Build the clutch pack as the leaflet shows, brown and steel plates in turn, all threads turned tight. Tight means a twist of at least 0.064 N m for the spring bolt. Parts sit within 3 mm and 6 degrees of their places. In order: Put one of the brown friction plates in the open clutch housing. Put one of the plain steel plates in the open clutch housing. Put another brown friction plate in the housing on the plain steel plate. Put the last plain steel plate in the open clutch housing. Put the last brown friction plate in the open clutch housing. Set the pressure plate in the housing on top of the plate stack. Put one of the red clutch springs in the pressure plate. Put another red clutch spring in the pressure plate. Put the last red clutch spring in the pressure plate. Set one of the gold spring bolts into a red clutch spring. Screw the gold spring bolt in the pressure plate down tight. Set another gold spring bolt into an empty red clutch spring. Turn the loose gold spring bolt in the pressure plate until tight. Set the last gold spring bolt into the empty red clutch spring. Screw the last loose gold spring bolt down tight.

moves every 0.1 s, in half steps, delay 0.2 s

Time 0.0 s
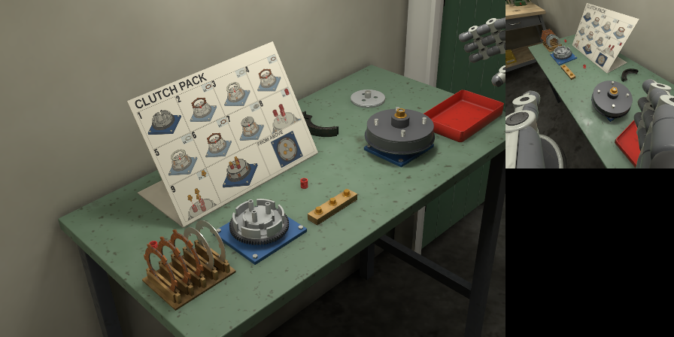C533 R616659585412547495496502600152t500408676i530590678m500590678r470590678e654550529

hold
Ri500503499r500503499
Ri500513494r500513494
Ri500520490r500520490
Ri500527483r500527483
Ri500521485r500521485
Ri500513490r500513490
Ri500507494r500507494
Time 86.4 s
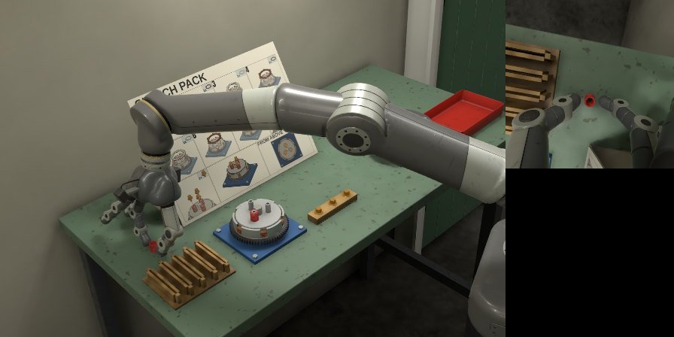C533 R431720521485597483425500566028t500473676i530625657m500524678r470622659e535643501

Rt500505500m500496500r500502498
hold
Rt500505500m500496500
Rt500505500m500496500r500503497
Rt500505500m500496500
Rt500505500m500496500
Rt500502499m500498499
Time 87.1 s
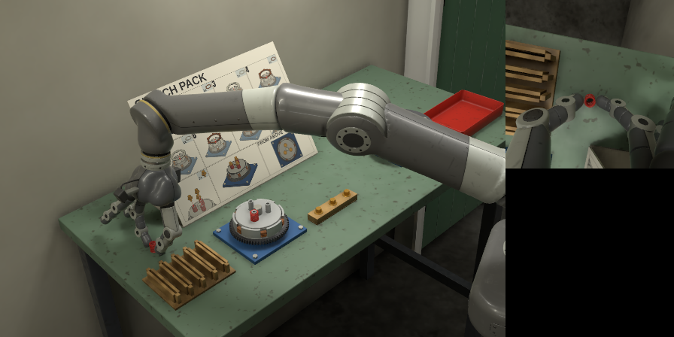C533 R431720521485597483425500566017t500479676i530625657m500519678r470621660e535643501

Rt500502498i500497503m500496498r500501499
R499492498500502500500t500504499i500495504m500494498r500499501
R502472493500506500500i500494505r500498501
R505454480500516500500i500495504r500498501
R508450460500530500500i500494505
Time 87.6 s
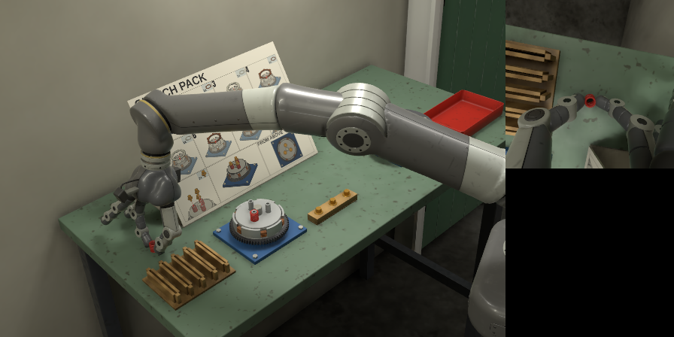C533 R431718521485597483426500567014t500481676i530620661m500519678r470619662e535642501

R511452451502538499500r500494504
R517450450502542499500
R530450458500542500500i500500499r500495504
R543456467499542498500
R553464483499542498500i500500499
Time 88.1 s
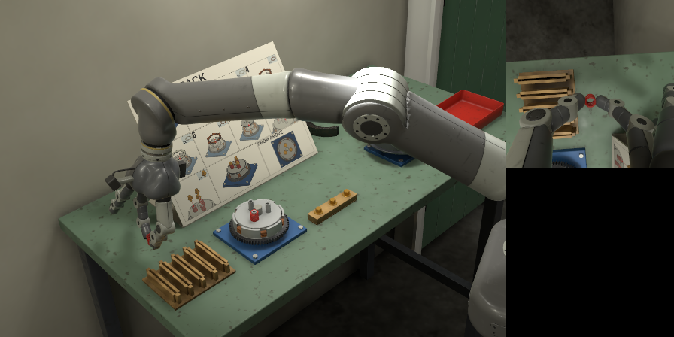C533 R435704509479597490454500589014t500481676i530614666m500519678r470612667e544626488

R558474500500540500500i500496502
R565482517500540500500
R566490527499542498500
R563496532499542498500
R562500537501540498500
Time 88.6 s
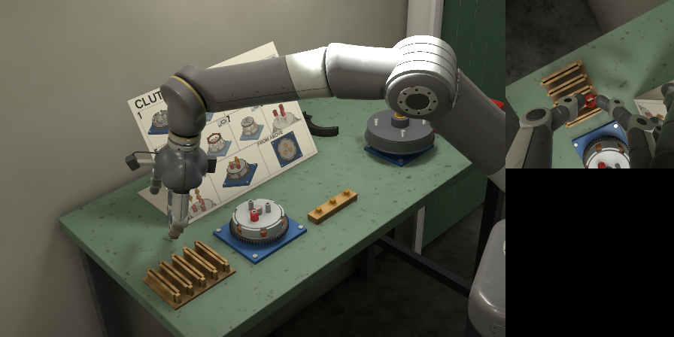C533 R450697509477597497489500599014t500481676i530611667m500519678r470611668e559611479

R561500539501540498500
R559502542499542498500
R557502542499542498500e529482484
R555502543502542499500
R555504543502540499500
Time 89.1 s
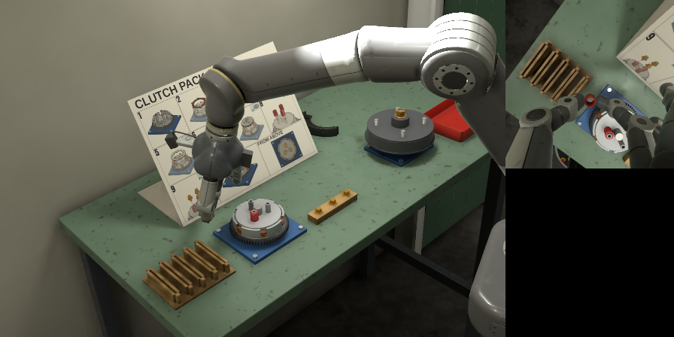C533 R467697520478597506529501596014t500481676i530610667m500519678r470611668e570604476

R556506545501540498500
R551504540499538498500
R539504529500530500500
R526502520502518499500
R511500509501508498500
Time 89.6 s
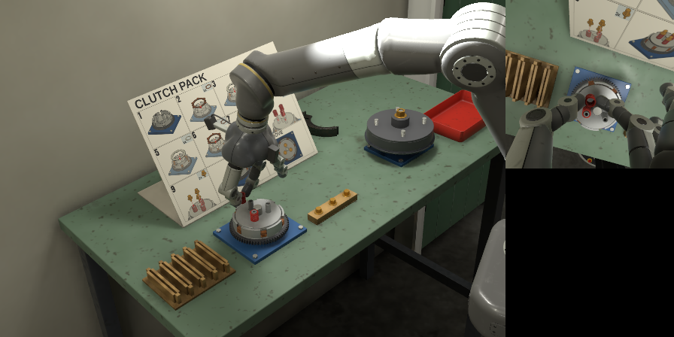C533 R482698532482597514564501577014t500481676i530610667m500519678r470611668e576601474

hold
hold
R500500500
R500502500
R500508500
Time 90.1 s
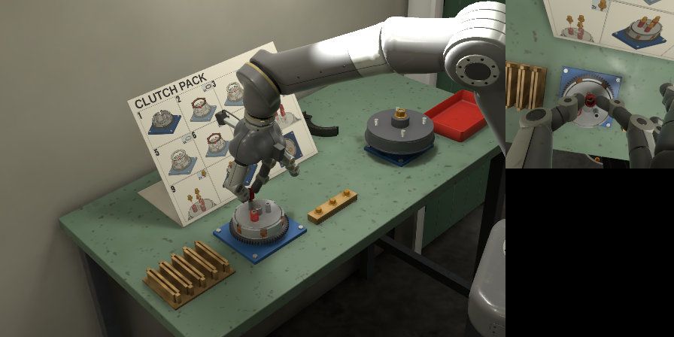C533 R484698534483597515567500575014t500481676i530610667m500519678r470611668e575601474

R500512500
R500512500
R500514500
R500518500
R500520500
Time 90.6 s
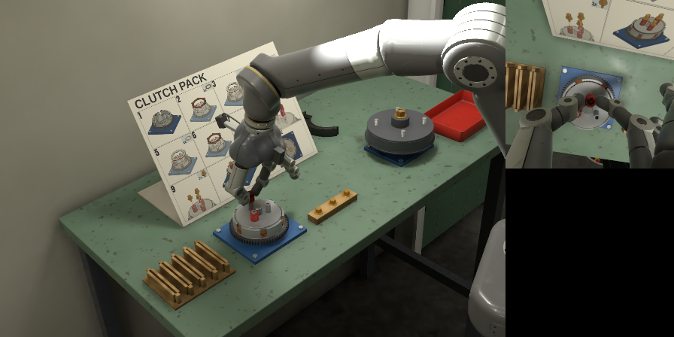C533 R484701534483597515567500575014t500481676i530610667m500519678r470611668e574601474

R499520498
R500516500
R500508500
hold
hold
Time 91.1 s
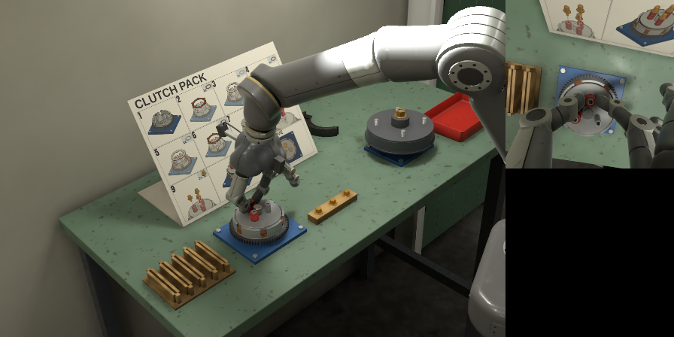C533 R483706533483597515567500575014t500481676i530610667m500519678r470611668e573602474

Rt500502499m500496499
R500502500499502502500t500501500m500499500
Rt500499500m500501500
R500500500500500500500t500497500m500502500
Rt500496500m500503500
Rt500495500m500504500
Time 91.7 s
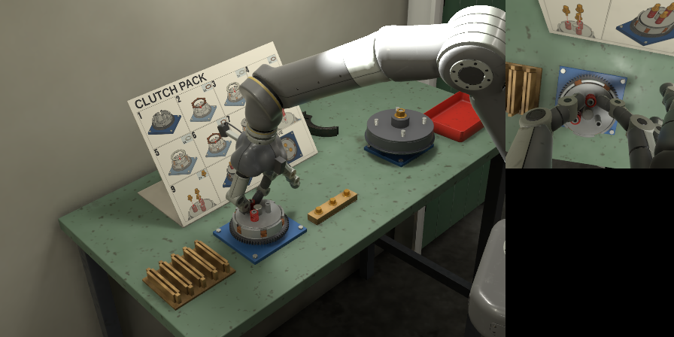C533 R483706533482597515567501574017t500480676i530610667m500521678r470611668e573602474

Rt500492500i500507496r500507495
Ri500510493r500510492
Rt500496500i500509493r500510492
R501484502i500507494r500507494
R504462505i500505496r500505496
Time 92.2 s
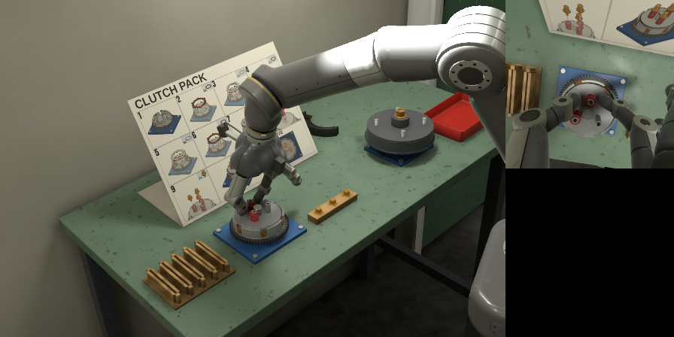C533 R483706533483597515567501574028t500473676i530619661m500524678r470620661e573602474

R526456526500502500500t500501500
R550464553i500502499
R565476571499504498500
R569482576
R569484576500504500500
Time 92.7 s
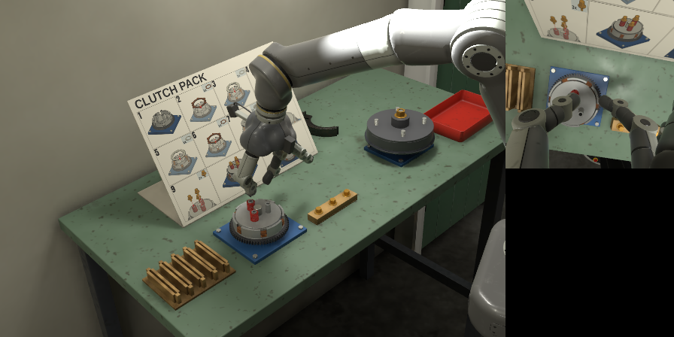C533 R495696546483597515569501573028t500473676i530625657m500524678r470625657e580598478

R571486578500504500500
R573488577499504498500
R571490576499504498500
R569490576499504498500
R571492578499504498500
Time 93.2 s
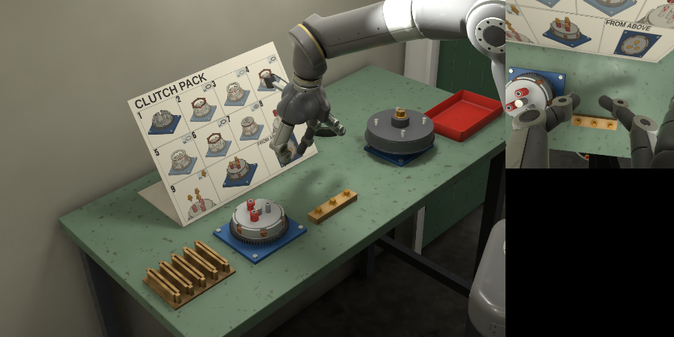C533 R512693565484598515571501571028t500473676i530625657m500524678r470625657e588594487

R571494578500504500500
R571494578500504500500
R571494576501506498500
R569496576
R571498578500504500500e481510530
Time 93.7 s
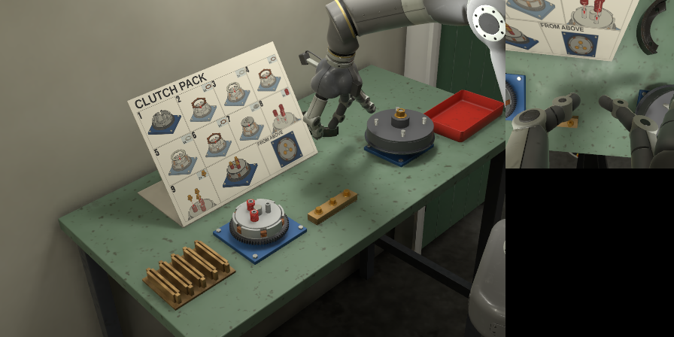C533 R532691586485598515574501568028t500473676i530625657m500524678r470625657e589594494

R571500578500504500500
R569502576500504500500
R571502576499504498500
R571504578501504498500
R571508578502504499500
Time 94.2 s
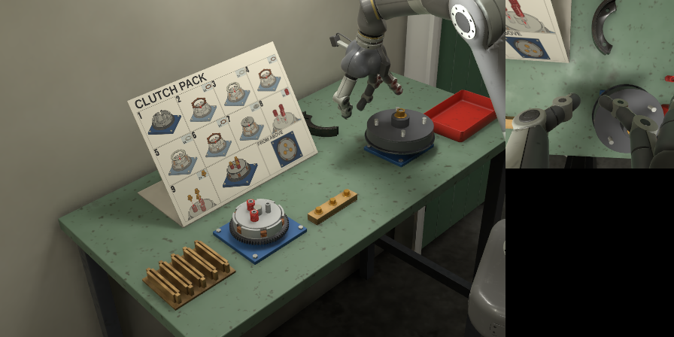C533 R551691607486598515576501565028t500473676i530625657m500524678r470625657e584598505

R571512576500504500500
R571516578500506500500
R569522576
R568526573502504499500
R565536569502504499500
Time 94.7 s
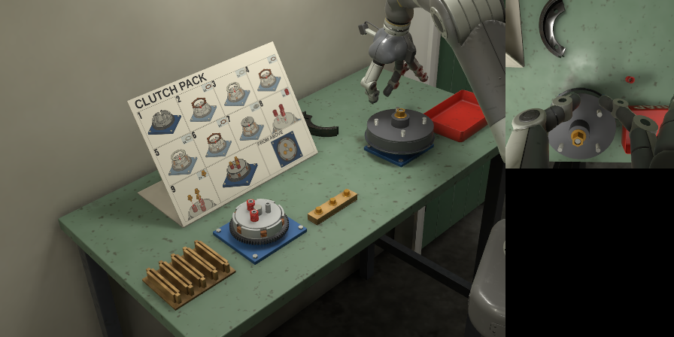C533 R570695629487598515578501563028t500473676i530625657m500524678r470625657e581605522

R559544563502504499500
R544542548502504499500
R529530531
R512516513
R503506503
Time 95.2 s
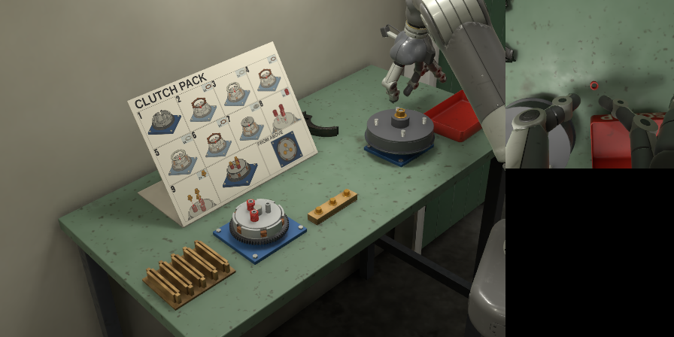C533 R585706644488598515580500560028t500473676i530625657m500524678r470625657e582613538

hold
hold
R497520503
R495540505
R494548508
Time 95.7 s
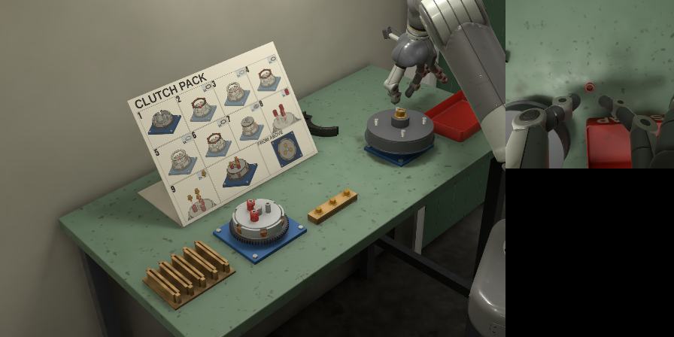C533 R585708645488598516580500560028t500473676i530625657m500524678r470625657e581614539

R494542508
R495536505
R497530505
R499516502
hold
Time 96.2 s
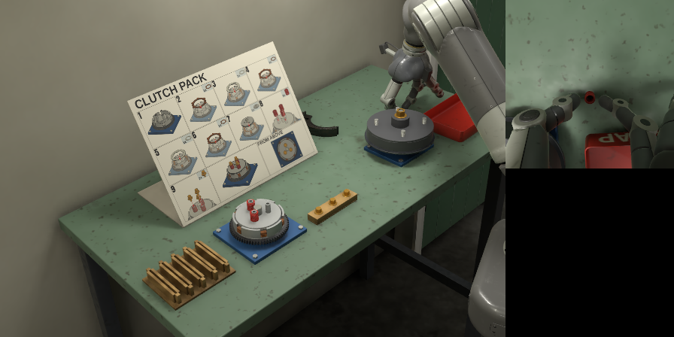C533 R583719647488598516580500560028t500473676i530625657m500524678r470625657e579619543

R498500499
hold
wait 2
Rt500506500m500494500
hold
Rt500506500m500494500
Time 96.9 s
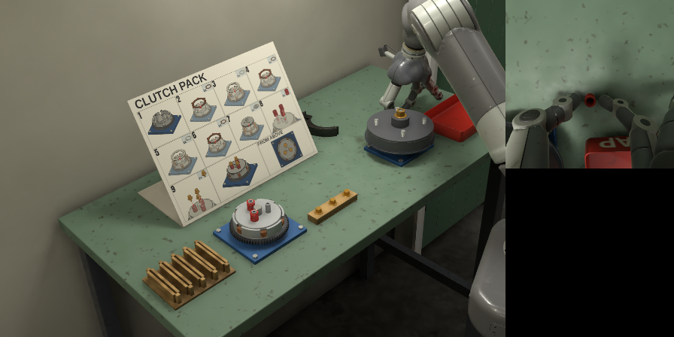C533 R583719647488598516580500560027t500474676i530625657m500524678r470625657e579619543

Rt500506500m500494500
Rt500506500m500494500
Rt500502499m500496498
Rt500503498i500497502m500494497r500497503
Ri500495504r500495504
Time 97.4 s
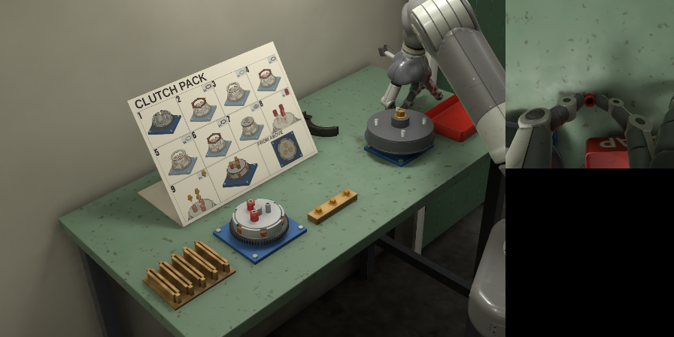C533 R583719647488598516580500560014t500480677i530625657m500518679r470625657e579619543

R499490498i500495504m500495498r500494505
R499468496500498500500i500492506r500495504
R490442488500494500500i500492506r500494504e502482477
R478422475500488500500
R465418458500484500500i500496503r500495503
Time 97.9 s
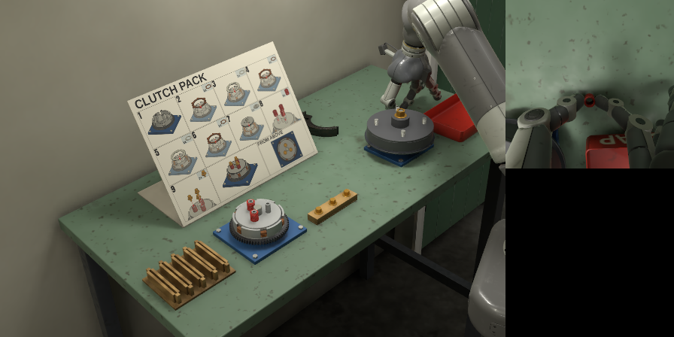C533 R582713645488598516579500562014t500480676i530615665m500517678r470616664e580616540

R457424443500484500500
R448438433498484499500r500497502
R440452425498482499500
R437466422498482501500
R438474418498484501500
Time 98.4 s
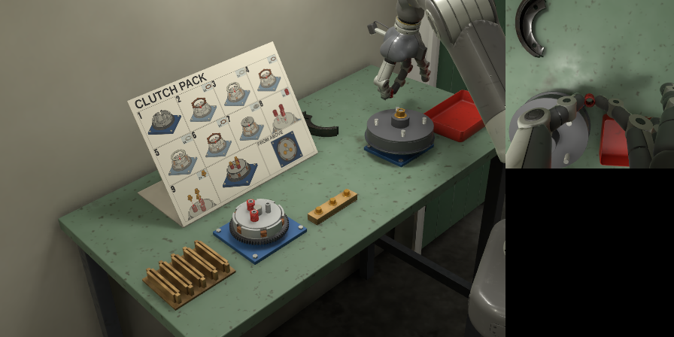C533 R571695632486598514570500572014t500480676i530611668m500517678r470611667e583605523

R435482416498484499500
R433488417499482498500
R434492419500482500500
R436496418498484501500
R435500416498484501500
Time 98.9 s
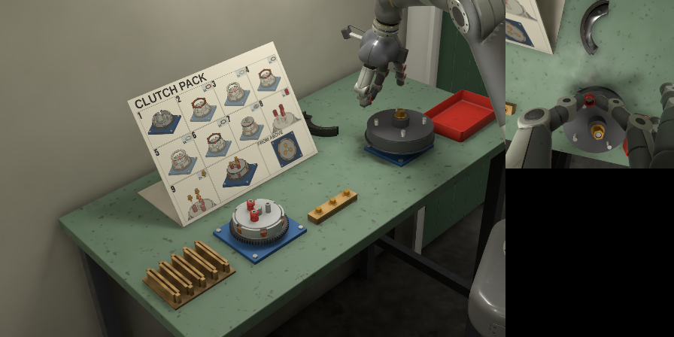C533 R554690609484598512557499582014t500480676i530611668m500517678r470611667e589596507

R433502417498484501500
R433502415498484501500
R435506416500482500500
R435508416500482500500
R434508419498484501500
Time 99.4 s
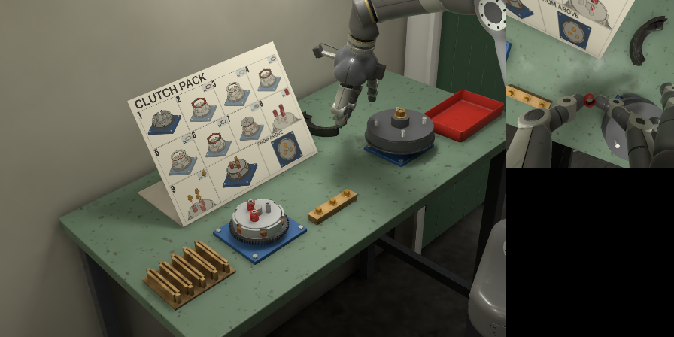C533 R536690586482598509544499590014t500480676i530611668m500517678r470610667e597593497

R434510419498484499500
R436512418498484501500
R435514416498484501500
R435514416498484501500e482502480
R433516417500484500500
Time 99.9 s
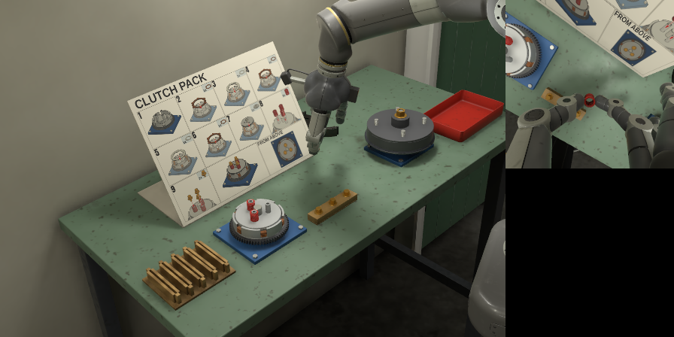C533 R518693563481598506529500596014t500480676i530611668m500517678r470610667e597592493

R433516417500482500500
R437514422501482502500
R439512423499484502500
R448510431498488501500
R461508451500490500500
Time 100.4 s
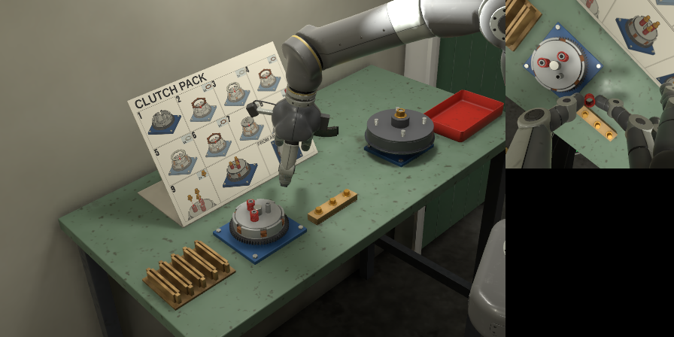C533 R500697540481598503513499599014t500480676i530611668m500517678r470610667e590594488

R477504471
hold
hold
R501500502
hold
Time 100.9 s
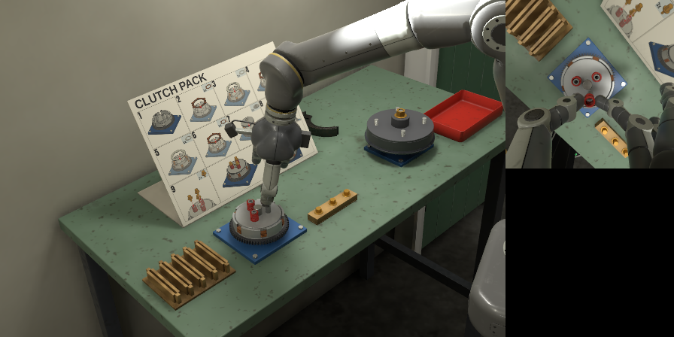C533 R493698530481598502507500600014t500480676i530611668m500517678r470610667e587595486

R500502500
R501508502
R501512502
R501512502
R500512500
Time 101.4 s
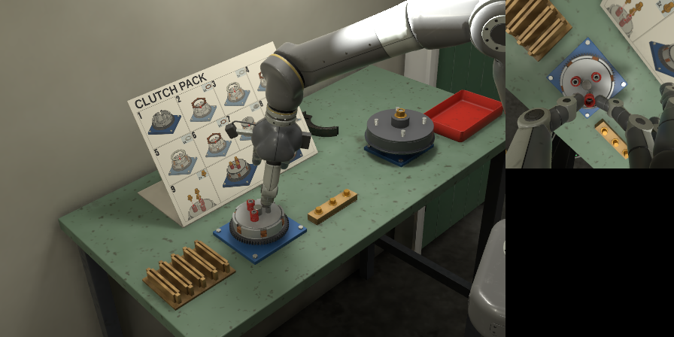C533 R493700531480598502507500600014t500480676i530611668m500517678r470610667e587595486

R500518500
R500522500
R500522500
R500516500
hold
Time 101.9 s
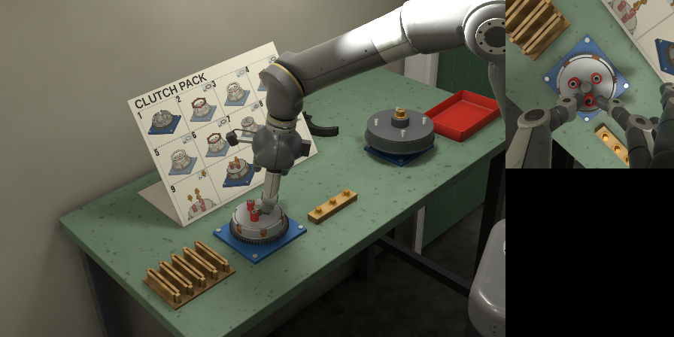C533 R493705531481598502507500600014t500480676i530611668m500517678r470610667e585596486

hold
hold
Rt500502500m500496499
R500500500500502500500t500501500m500499500
Rt500499500m500501500
Rt500498500m500502500
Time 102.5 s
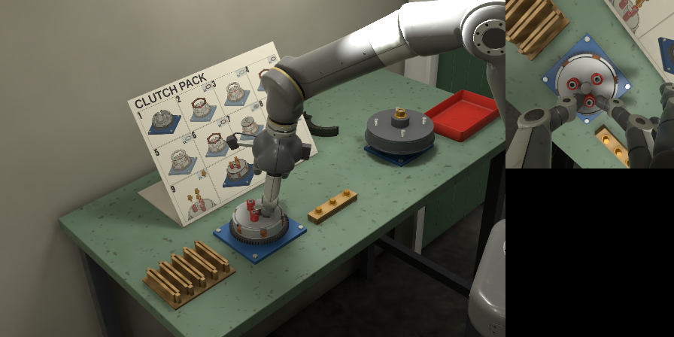C533 R493706531480598502508500600015t500480676i530611668m500518679r470610667e584596486

Rt500496500m500503500
Rt500495500m500504500
Rt500494500i500507495m500505500r500507495
Rt500495500i500510492r500510493
Rt500496500i500510492r500510493
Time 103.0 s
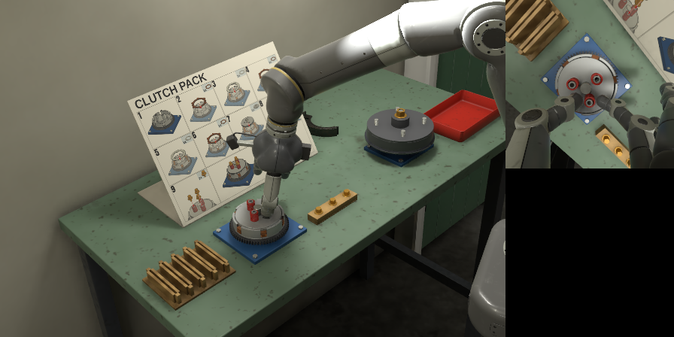C533 R493706531481598502508500600026t500474676i530614665m500523679r470614665e584596486

R502496499t500499500i500508493m500498499r500509493
R504480501500496500500t500504499i500502499m500493498r500502499
R511468503502490499500i500495504r500497503
R532480512507474494500t500504499i500492506r500495504
R555504520511454489500t500500501i500503497m500501500r500502498
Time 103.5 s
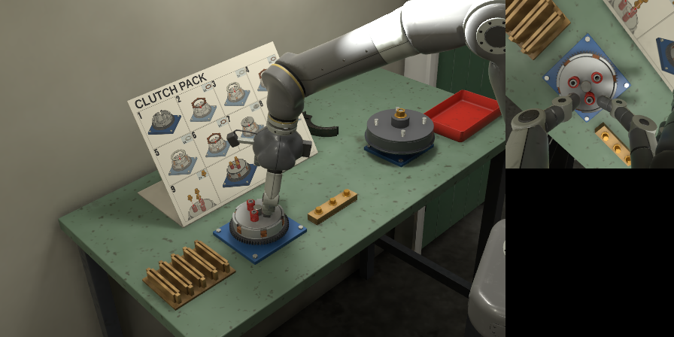C533 R495701532481598502502498600020t500475675i530619662m500518677r470621660e587595487

R565520526511446487500t500501501m500503501
R569528524511444487500r500508493
R567528523509444487500t500501500m500502501r500505496
R564524522508446485500r500504496
R553516520507456488500r500501499
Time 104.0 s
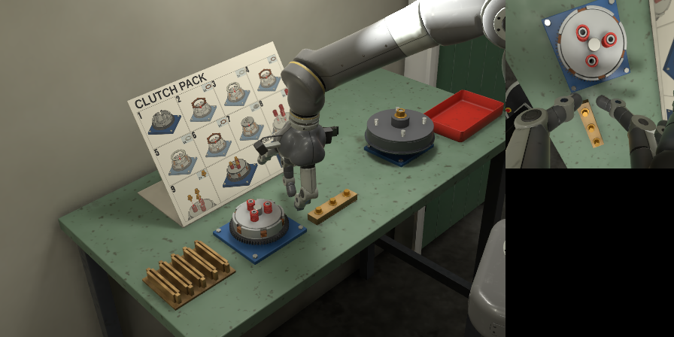C533 R513707538491599505452491587021t500476676i530624657m500521678r470624658e594593489

R539510514504468491500r500501499
R521504507503484495500
R505502503501496498500
R500500500
hold
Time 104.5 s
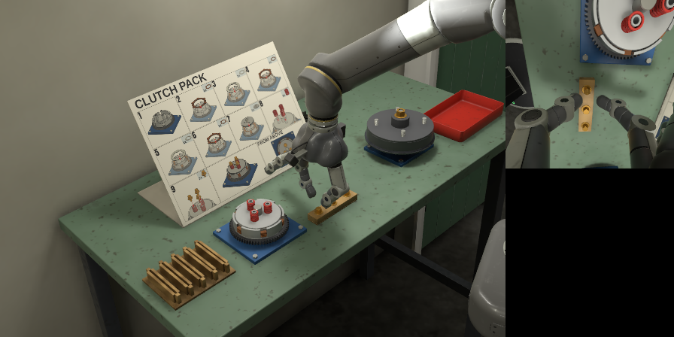C533 R520709541495600506435492575021t500476676i530624657m500521678r470625657e596592491

R500502500
R499510496
R496520495
R496524495
R498524499
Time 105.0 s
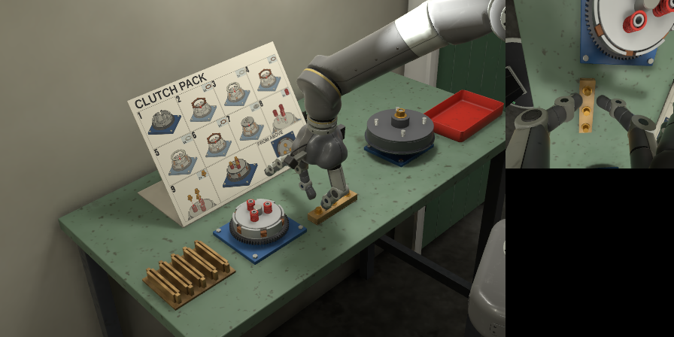C533 R520712540495600506435492575021t500476676i530624657m500521678r470625657e595593490

R500520500
R500518500
hold
hold
hold
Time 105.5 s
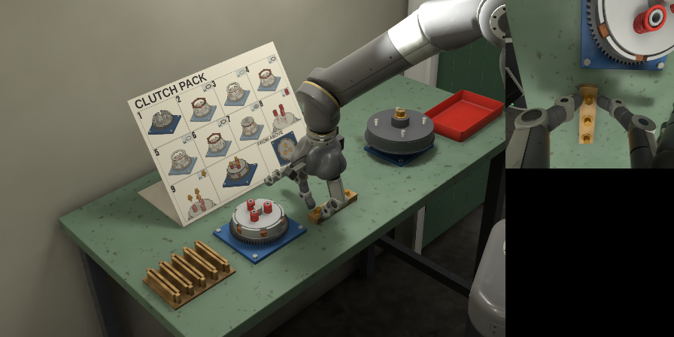C533 R519717540496600506435492575021t500477676i530624657m500521678r470625657e592593491

hold
Rm500496500
Rm500495500
Rm500495500
Rm500495500
Rm500495500
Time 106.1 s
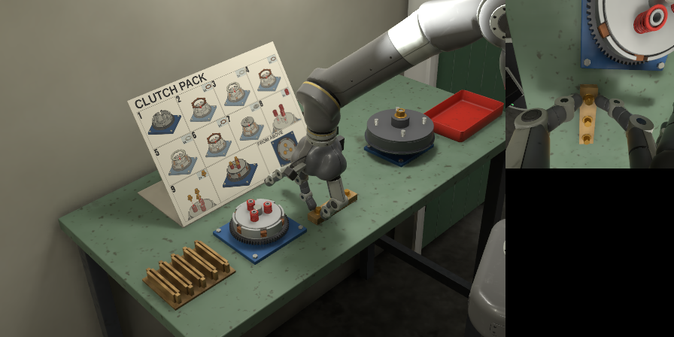C533 R519717540495600506435492575017t500476676i530624657m500517678r470625657e592593491

R500502500m500494500
Rm500494500
Rm500493499
Rm500492499
Rt500503499i500500501m500493497r500499501
Rt500506498i500495504m500490495r500495504
Rt500508497i500493506m500486493r500493506
Rt500507498i500492506m500486494r500493506
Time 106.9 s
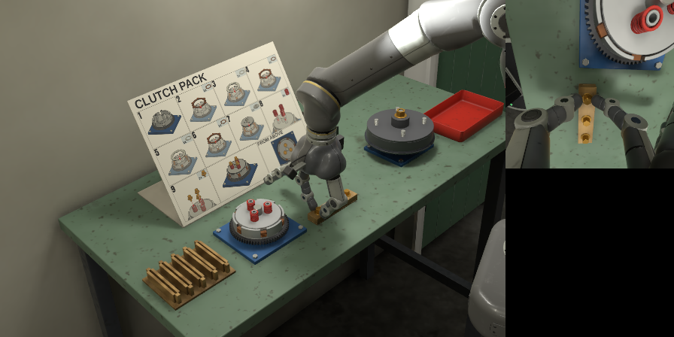C533 R519716540495600507435491575011t500478675i530623658m500513679r470623658e592593491

Ri500492506r500492506
Ri500492506r500492506
Ri500492505r500492506
Ri500492505r500492505
R501502498i500492505r500492505
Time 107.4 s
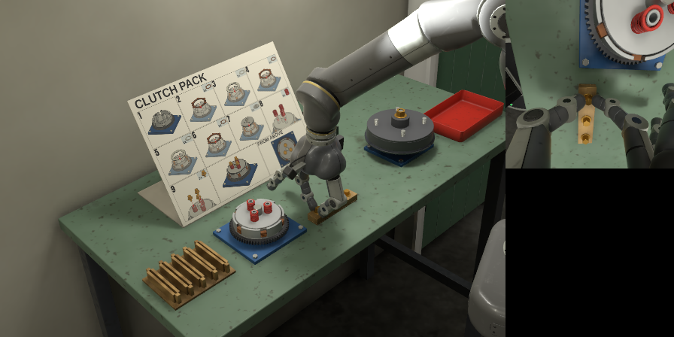C533 R519716540495600507435492575008t500481674i530609668m500513679r470610668e592593491

R501494498i500492505r500494504
R501484498500496500500i500492504r500494503
R499470498499484498500i500493504r500496502
R496460499499466496500t500505498i500494503m500488495
R487456499499440496500t500506498r500497501
